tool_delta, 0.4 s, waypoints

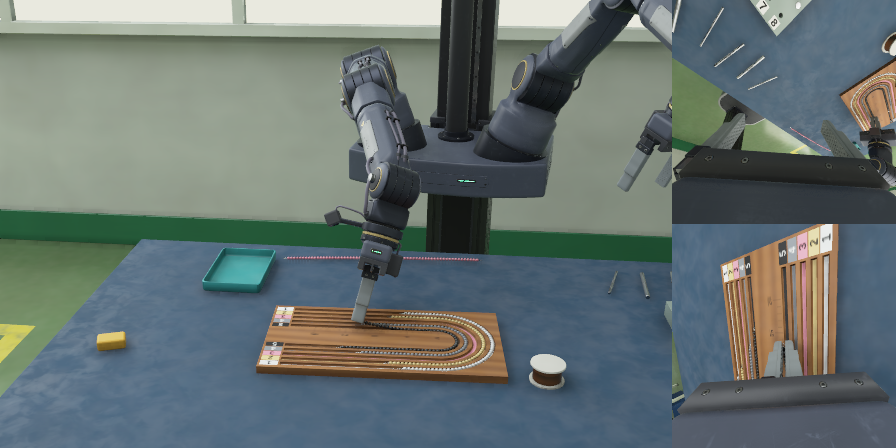R 34 641 1190, -28 87 -41, 4 44 90, 4. L 523 449 1306, -33 93 17, -77 -16 -61, 110. Camera 1494, 0 37 93, 100 1 0

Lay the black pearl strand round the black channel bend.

R508499501499500502496 L500500500
